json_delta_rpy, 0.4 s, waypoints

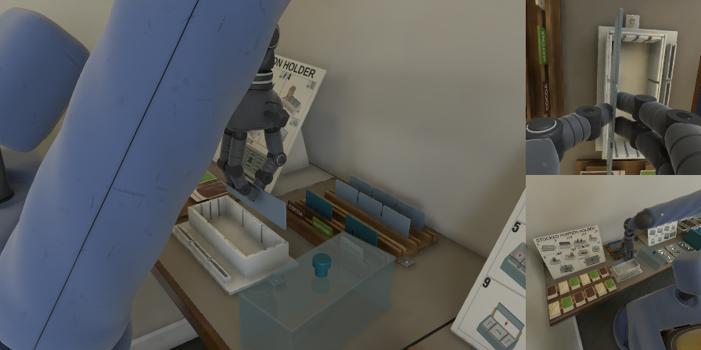R 416 173 110, -5 -7 -100, -95 -31 7, 0, tips 0 -11 176, 15 9 178, -15 9 178. Base. Camera 234 -607 518, 23 87 -44, 97 -25 -1

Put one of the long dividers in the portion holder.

{"arm": {"position": {"x": -14.4, "y": 0.9, "z": -11.1}, "rotation": {"roll": -0.3, "pitch": 0.8, "yaw": -0.4}, "thumb": {"thumb_x": 0.0, "thumb_y": 13.0, "thumb_z": -6.3}, "index": {"index_x": 0.0, "index_y": -11.0, "index_z": -4.7}, "middle": {"middle_x": 0.0, "middle_y": -10.9, "middle_z": -4.7}}}
